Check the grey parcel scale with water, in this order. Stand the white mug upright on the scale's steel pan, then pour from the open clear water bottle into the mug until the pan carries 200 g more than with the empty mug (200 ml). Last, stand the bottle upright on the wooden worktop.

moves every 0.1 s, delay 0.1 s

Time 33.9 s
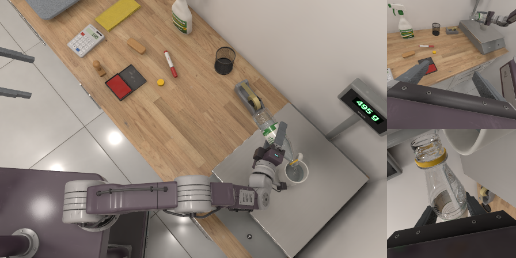C572 R571756339538526589469594486060e498695276 L377719367580560505508498400110e330646308

R498505500495500497500
R498509500492500495500
R499512499489500493500
R499513499487500493500
R498508499491500495500
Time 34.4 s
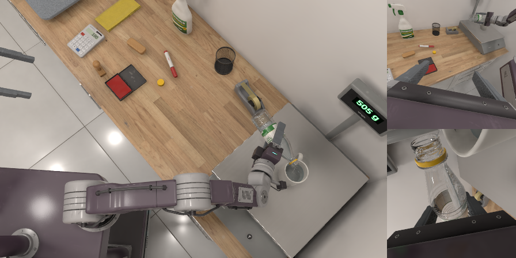C572 R571760339540533585475594475060e497694278 L377719367580560505508498400110e330646308

hold
hold
hold
hold
hold
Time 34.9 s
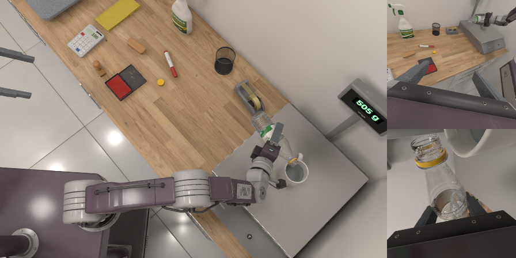C572 R571763339542538583479592468060e497692279 L377719367580560505508498400110e330646308

hold
hold
hold
hold
hold
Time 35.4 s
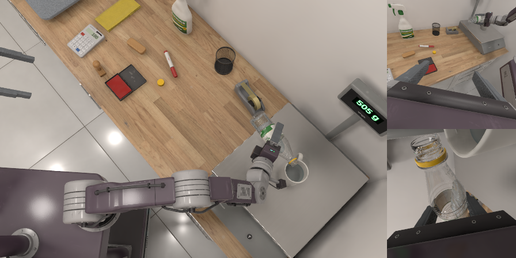C572 R571763339542538583479592468060e497692279 L377719367580560505508498400110e330646308

hold
R496492504498499498500
R491485510495497497500
R484482516492494495500
R478483520491492494500
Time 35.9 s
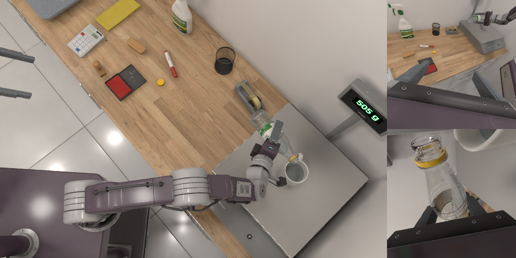C572 R570760341541540582482592464060e496689280 L377719367579560506508498400110e330646308

R474487523490491492500
R473491523489490491500
R473495522489488491500
R474496520489488491500
R476498519490488490500
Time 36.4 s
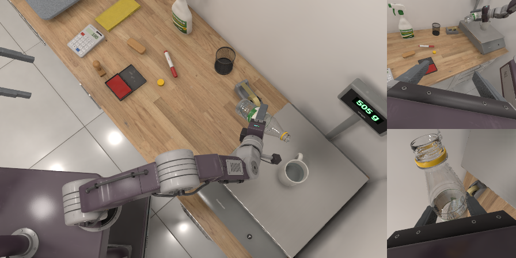C572 R558755352534550579502584446060e489677287 L377719367580560505508498400110e330646308

R476498518491488490500
R477499517492487490500
R478498516492487490500
R479499516493487489500
R479498516493487489500
